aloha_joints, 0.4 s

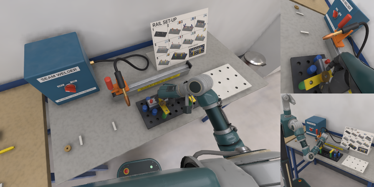R joints -5 32 0 122 58 -84 -39, 389 -170 119, 0 -1 -100, 50 87 0, 21, tips 15 22 125, 14 74 126, 7 44 74, -10 40 66, -21 39 59. Torso joints 846. Base. Head -9 59. Camera 120 -15 701, 50 -7 -86, -15 -99 0
[-0.080, 0.561, 0.001, 2.138, 1.021, -1.467, -0.673, 0.22, 0.015, 0.022, 0.125, 0.014, 0.074, 0.126, 0.007, 0.044, 0.074, -0.010, 0.040, 0.066, -0.021, 0.039, 0.059, 0.846, 0.000, 0.000, 0.000, -0.150, 1.035]

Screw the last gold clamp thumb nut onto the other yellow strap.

[-0.078, 0.561, 0.002, 2.139, 1.021, -1.468, -0.671, 0.32, 0.015, 0.015, 0.125, 0.015, 0.079, 0.126, 0.006, 0.044, 0.074, -0.010, 0.041, 0.066, -0.021, 0.039, 0.059, 0.846, 0.000, 0.000, -0.001, -0.150, 1.034]
